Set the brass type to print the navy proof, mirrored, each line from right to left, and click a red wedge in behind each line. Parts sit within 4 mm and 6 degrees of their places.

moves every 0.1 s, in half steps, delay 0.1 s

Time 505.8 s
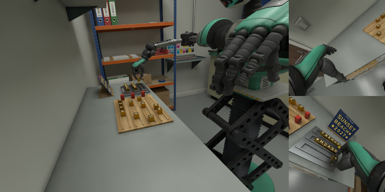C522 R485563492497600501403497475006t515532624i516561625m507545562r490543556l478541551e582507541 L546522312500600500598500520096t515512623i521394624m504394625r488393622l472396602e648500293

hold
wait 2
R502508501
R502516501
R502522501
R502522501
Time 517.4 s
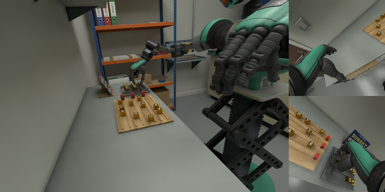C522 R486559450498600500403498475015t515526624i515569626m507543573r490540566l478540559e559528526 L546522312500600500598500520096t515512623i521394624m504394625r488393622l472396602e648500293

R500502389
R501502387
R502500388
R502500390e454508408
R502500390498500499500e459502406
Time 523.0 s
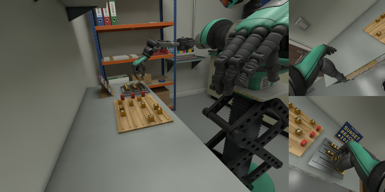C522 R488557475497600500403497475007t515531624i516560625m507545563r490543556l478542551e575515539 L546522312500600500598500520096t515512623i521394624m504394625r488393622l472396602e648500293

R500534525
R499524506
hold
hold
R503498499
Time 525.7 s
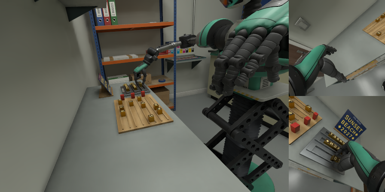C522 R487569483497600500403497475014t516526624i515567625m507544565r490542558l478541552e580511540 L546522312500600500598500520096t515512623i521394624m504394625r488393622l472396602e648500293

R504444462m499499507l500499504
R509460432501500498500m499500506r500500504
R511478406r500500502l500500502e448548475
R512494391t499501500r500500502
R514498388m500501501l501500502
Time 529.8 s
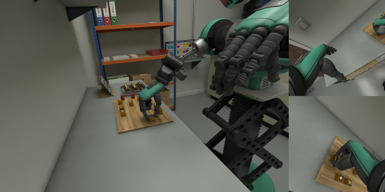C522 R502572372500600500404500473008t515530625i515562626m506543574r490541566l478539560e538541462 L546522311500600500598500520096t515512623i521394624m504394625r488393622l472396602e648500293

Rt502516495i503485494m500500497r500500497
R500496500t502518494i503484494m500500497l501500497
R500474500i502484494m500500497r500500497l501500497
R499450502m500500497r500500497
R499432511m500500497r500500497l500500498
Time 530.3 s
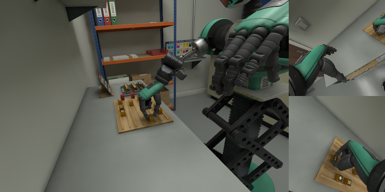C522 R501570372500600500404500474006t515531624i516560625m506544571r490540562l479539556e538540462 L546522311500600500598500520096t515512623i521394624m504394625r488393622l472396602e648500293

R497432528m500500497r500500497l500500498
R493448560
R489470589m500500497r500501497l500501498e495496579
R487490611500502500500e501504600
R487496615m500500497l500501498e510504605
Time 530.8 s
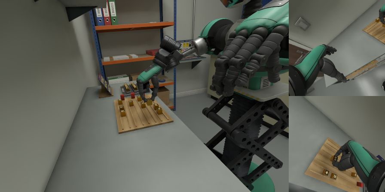C522 R500557383500600500404500474006t515531624i516560625m506544567r490541558l479540553e536537470 L546522311500600500598500520096t515512623i521394624m504394625r488393622l472396602e648499293

R487500615
R487500615502500501500m500501498r499501499l500501499
R487500615
R487500615
R487500615
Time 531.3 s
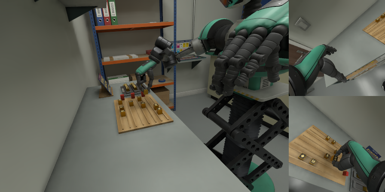C522 R497556412498600500403498474006t515531624i516560625m506545563r490542556l478541551e541537497 L546522311500600500598500520096t515512623i521394624m504394625r488393622l472396602e648500293

R487500615e554474599
R488500613e559466594
R488500613e564460588
R488500613
R487500615
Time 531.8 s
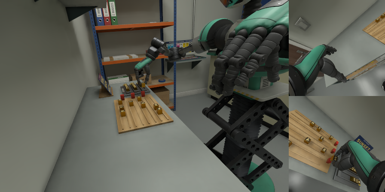C522 R493557441498600500403498474006t515531624i516560625m506545563r490542556l478541551e555531522 L546522312500600500598500520096t515512623i521394624m504394625r488393622l472396602e648499293

R487500615502502501500
R486502612
R486508603
R489518589
R494528558
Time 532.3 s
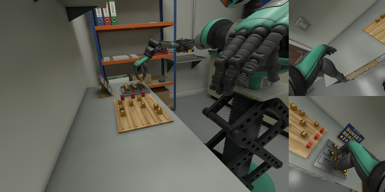C522 R490557470498600501403498475006t515531624i516560625m506545563r490542556l478541551e573517537 L546522312500600500598500520096t515512623i521394624m504394625r488393622l472396602e648499293

R497534528
R499524506
hold
hold
R503500499
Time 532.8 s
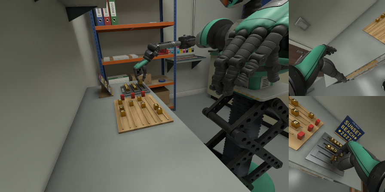C522 R489563478498600501403498475006t515531624i516560625m506545563r490542556l478541551e578513540 L546522311500600500598500520096t515512623i521394624m504394625r488393622l472396602e648499293

hold
R500510500
R500518500
R501522498
R500522500499498502500
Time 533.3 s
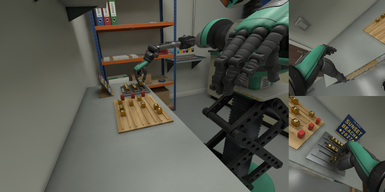C522 R489566478498600501403498475006t515531624i516560625m506545563r490542556l478541551e578513540 L546522312500600500598500520096t515512623i521394624m504394625r488393622l472396602e648499293

R499522502
R499520506
hold
hold
R500500500
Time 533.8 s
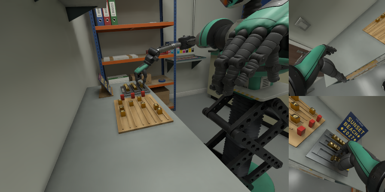C522 R489570478497600501403497474006t515531624i516560625m506545563r490542556l478541551e578514540 L546522311500600500598500520096t515512623i521394624m504394625r488393622l472396602e648499293

hold
hold
hold
R500502500t500509498i501492498
Rt500499500i500499500
Ri500501500
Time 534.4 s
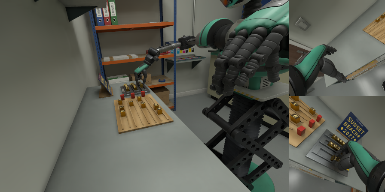C522 R489570478497600501403497474007t515531624i515561625m506545563r490542556l478541551e578514540 L546522311500600500598500520096t515512623i521394624m504394625r488393622l472396602e648499293

Rt500498500i500501500
Rt500498500i500502500
R500494500t500498500i500502500
R501474498t500496500i499505500m500499504r500499504l500499501
R501452494t500498500l501498505
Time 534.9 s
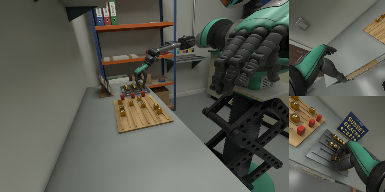C522 R489570478497600501403497474011t515528624i515564626m506545563r490542556l478541551e578514540 L546522312500600500598500520096t515512623i521394624m504394625r488393622l472396602e648499293

R496444473i500503500m500498505r501497504l500499504
R490450445499500497500m500500506r500499505l500499502
R484470415m500500505r500500504l500500502
R479488394m500501504r500501503e419570444
R478500382r500500502
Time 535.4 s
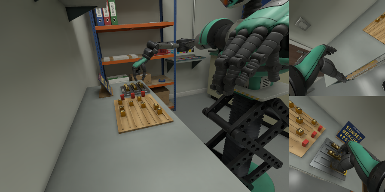C522 R487559468498600500403498474015t515526624i515568626m506543571r490540563l478539556e571520536 L546522312500600500598500520096t515512623i521394624m504394625r488393622l472396602e648499293

R481500381m500500502r500500502l501500502
R483502382
R482502384500500500500l500500502
R480502383
R480502383
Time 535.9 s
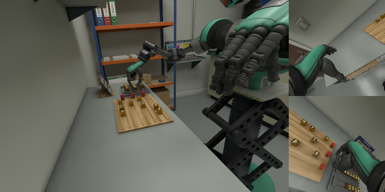C522 R482560439499600500403499474015t515526624i515568626m506543574r490540566l479540559e550534515 L546522312500600500598500520096t515512623i521394624m504394625r488393622l472396602e648500293

R483504391500500500500
R485508404e463502420
R490518434500498500500
R495524463
R499520488
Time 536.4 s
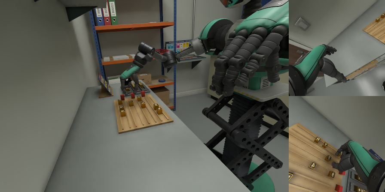C522 R478562413500600501403500474015t515526624i515568626m506543574r490540566l478540559e539537493 L546522311500600500598500520096t515512623i521394624m504394625r488393622l472396602e648500293

hold
hold
hold
hold
hold
R498516499
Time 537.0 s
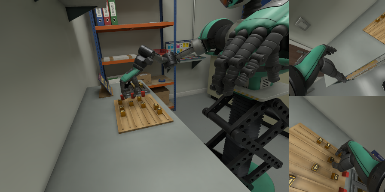C522 R478564411500600500404500473015t515526624i515568626m506543574r490540566l478540559e540538492 L546522311500600500598500520096t515512623i521394624m504394625r488393622l472396602e648500293

R498530499498502499500
R500538500
R500530500
R500520500
hold
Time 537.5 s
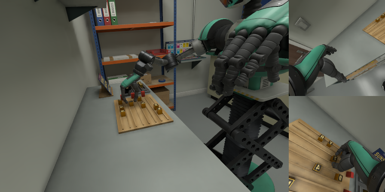C522 R477571411500600500403500474015t515526624i515568626m506543574r490540566l478540559e541541492 L546522311500600500598500520096t515512623i521394624m504394625r488393622l472396602e648500293

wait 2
Rt500505500i500494500
hold
Ri500494500
Rt500504500i500494500
Rt500502500i500496499
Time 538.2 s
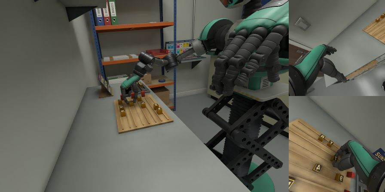C522 R477572411500600500403500474008t515530624i515563626m506543574r490540566l478540559e541541492 L546522311500600500598500520096t515512623i521394624m504394625r488393622l472396602e648500293

Rt501508498i502490497m500500499r500500498l501500499
Rt502515495i503485494m500500497r500500497l501500497
Rt502518494i503484494r500500497
R500488500t502519494i503483494m500500497r500500497l501500498
R500468500t502518494i502483494m500500497r500500497l500500498
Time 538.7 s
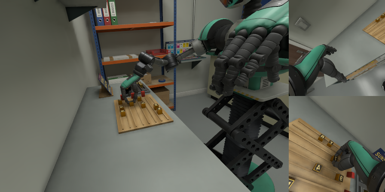C522 R477572411500600500403500474006t515531624i516560625m507543571r490540563l479540557e541541492 L546522311500600500598500520096t515512623i521394624m504394625r488393622l472396602e648500293

R501446503m500500497r500500497l500500498
R503432511m500500497r500500497l500500498
R507436533
R513454561502500501500t502517495m500500497r500501497l500501498
R518476586e526484575
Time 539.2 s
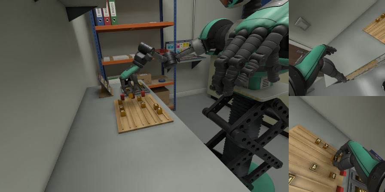C522 R478559414500600500403500474006t515532624i515561626m507544567r490540559l479540554e540537493 L546522311500600500598500520096t515512623i521394624m504394625r488393622l472396602e648500293

R520490599m500500497l500501498
R522496604500500500500
R522500604m500501498r500501499l500501499
R523500602
R522502604500500500500
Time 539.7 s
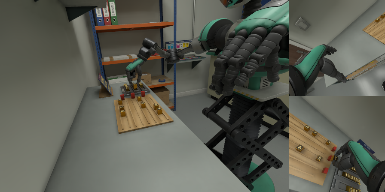C522 R483556438499600500403499474006t515531624i515561626m507544563r490541557l478541551e550534514 L546522312500600500598500520096t515512623i521394624m504394625r488393622l472396602e648499293

R522502604r499502499
R522500604
R521504597502500501500
R519514585
R513526561
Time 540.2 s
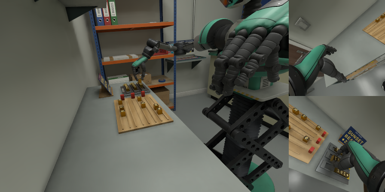C522 R488557464498600500403498474006t515531624i515561626m507545563r490543556l478542551e569522534 L546522312500600500598500520096t515512623i521394624m504394625r488393622l472396602e648499293

R507532533
R502528513
hold
R500504500
hold
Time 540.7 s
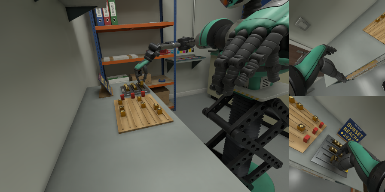C522 R490563473498600501403498474006t515531624i515561626m507545563r490543556l478542551e576516539 L546522311500600500598500520096t515512623i521394624m504394625r488393622l472396602e648500293

hold
R500508500
R498518499
R498524499
R500522500
R501520503
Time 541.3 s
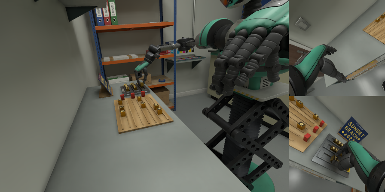C522 R490566473498600501403498474006t515531624i515561626m507545563r490543556l478542551e576517538 L546522312500600500598500520096t515512623i521394624m504394625r488393622l472396602e648500293

R500518504
R500512504
hold
hold
R500500500t501513496i502487496
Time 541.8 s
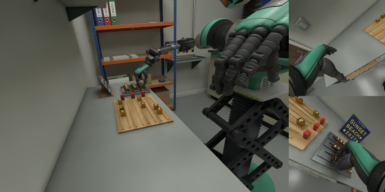C522 R490570473498600501403498474006t515531624i515561626m507545563r490543556l478542551e576517539 L546522311500600500598500520096t515512623i521394624m504394625r488393622l472396602e648499293

R500502500t501504499i501495499
Rt500499500i500501500
Rt500499500i500501500
R500500500t500498500i500502500
R500494500t500498500i500502500
R500474500t500495500i499506500m500500502r500499501l500499501
R500454496t500496500i499505500m500498504r500499502l500500503
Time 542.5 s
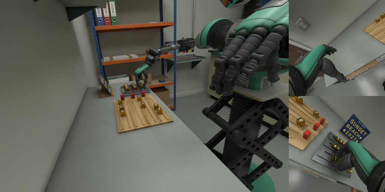C522 R490570473498600501403498474011t515528624i515564626m507545563r490543556l478542551e576517538 L546522312500600500598500520096t515512623i521394624m504394625r488393622l472396602e648500293

R507446474t500498500m500499507r500498506l500499504
R514452448m500500504r500499504l501497504
R520470420m500500502r501497504l501498505e454538471
R524486399m499500502r500498503
R526496387r500499503
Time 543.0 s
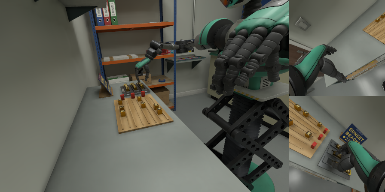C522 R493559461498600501403498474016t515525624i515569626m507543569r490539562l478539557e571521536 L546522312500600500598500520096t515512623i521394624m504394625r488393622l472396602e648500293

R527500385498500499500m500500502l501500502
R528502386i500499499m500500502
R528502388m500500502r500501501
R528500388m500500502r500501501e437536410
R528500388m500500502r500501501
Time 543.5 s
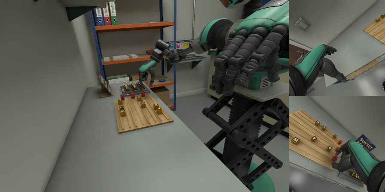C522 R500560432499600500403499474015t515525624i515569625m506543572r490540565l479539560e554536518 L546522312500600500598500520096t515512623i521394624m504394625r488393622l472396602e648500293

R528502388501498498500m500501502
R528502386
R528500386
R529502389e470506398
R527504397e477500406
